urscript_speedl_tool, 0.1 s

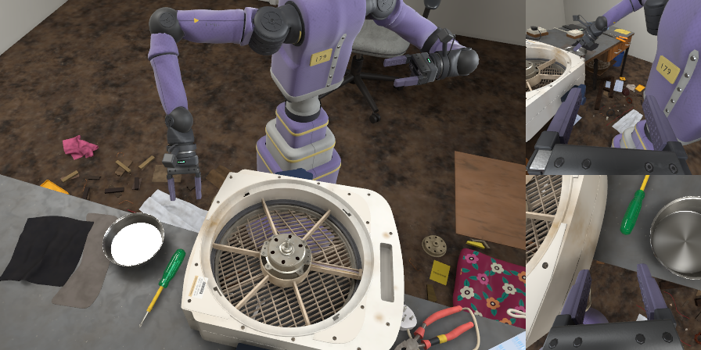R -186 786 563, 6 74 -68, -100 1 -7, 51. L 324 614 811, -99 7 -14, -14 -2 99, 68. Camera 1636, 0 78 62, 100 0 0

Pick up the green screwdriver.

speedl(in_tool([0.018, 0.033, 0.226, -0.49, 0.00, 0.53]), a=5) # right
rq_move(65) # right
speedl(in_tool([0.000, 0.000, 0.000, 0.00, 0.00, 0.00]), a=5) # left
rq_move(0) # left
